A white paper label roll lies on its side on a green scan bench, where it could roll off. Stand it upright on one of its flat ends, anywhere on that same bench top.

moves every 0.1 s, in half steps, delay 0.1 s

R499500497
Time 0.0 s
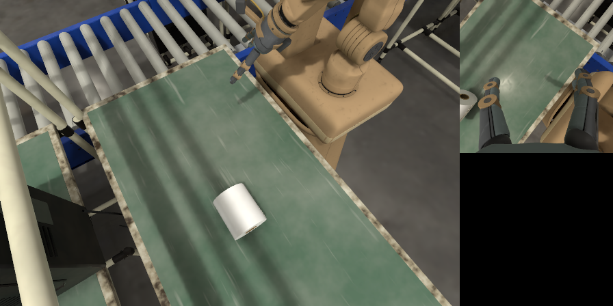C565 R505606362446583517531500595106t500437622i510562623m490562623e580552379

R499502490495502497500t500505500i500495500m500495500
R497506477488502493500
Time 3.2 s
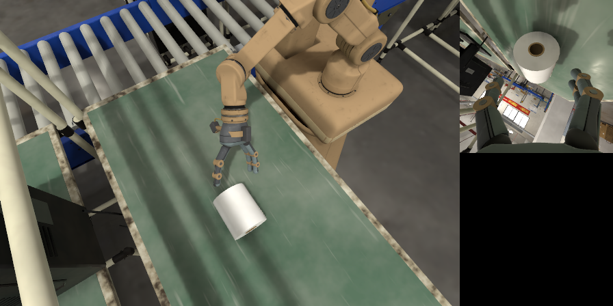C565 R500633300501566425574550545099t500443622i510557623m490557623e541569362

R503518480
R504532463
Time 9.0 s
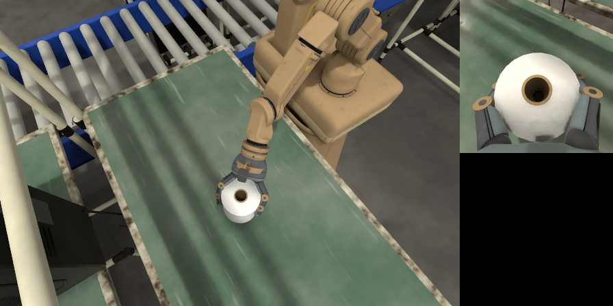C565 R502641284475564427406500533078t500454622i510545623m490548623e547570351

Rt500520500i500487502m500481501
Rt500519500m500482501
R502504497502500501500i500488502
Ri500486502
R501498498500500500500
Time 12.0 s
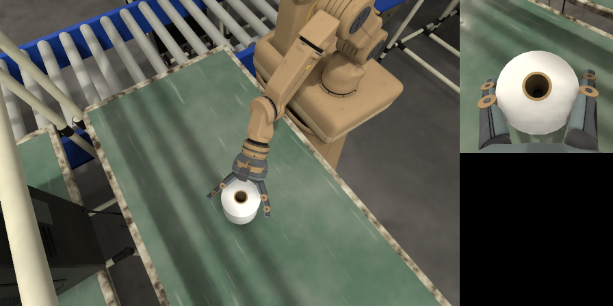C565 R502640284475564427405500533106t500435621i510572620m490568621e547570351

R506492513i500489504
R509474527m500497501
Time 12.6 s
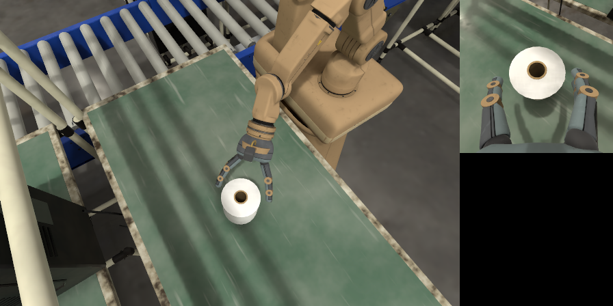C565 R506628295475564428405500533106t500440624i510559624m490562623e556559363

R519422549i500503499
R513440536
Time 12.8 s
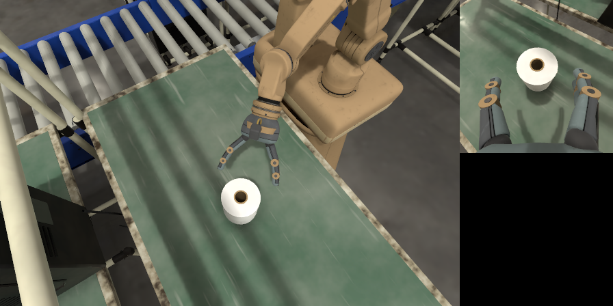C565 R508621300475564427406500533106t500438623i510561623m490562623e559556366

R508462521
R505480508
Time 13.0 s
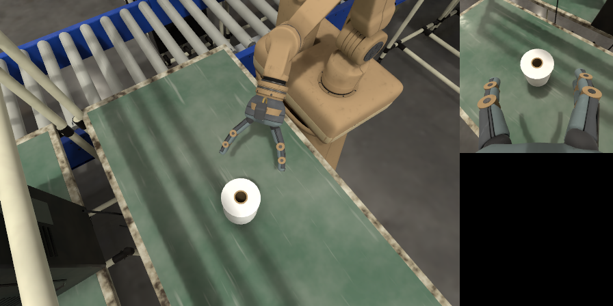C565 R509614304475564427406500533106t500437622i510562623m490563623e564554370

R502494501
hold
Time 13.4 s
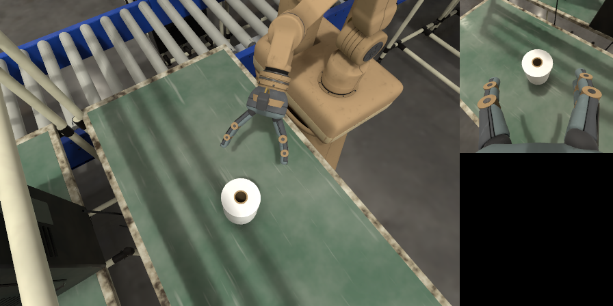C565 R510612306475564428405500533106t500437622i510563623m490563623e566553371

hold
hold
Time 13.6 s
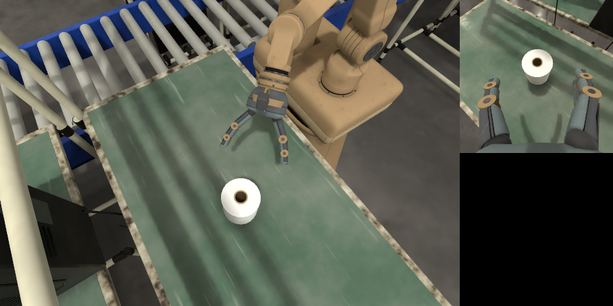C565 R510612306475564428405500533106t500437622i510563623m490563623e566553371

hold
hold
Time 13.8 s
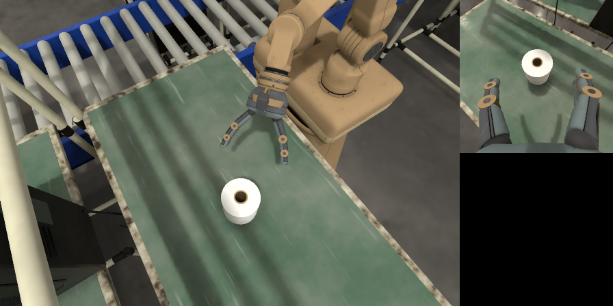C565 R510612306475564428405500533106t500437622i510563623m490563623e566553371

hold
hold
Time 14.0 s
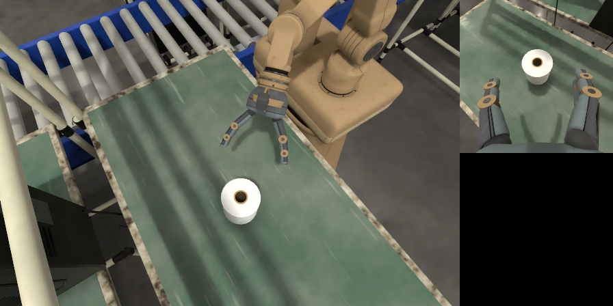C565 R510612306475564428405500533106t500437622i510563623m490563623e566553371

done
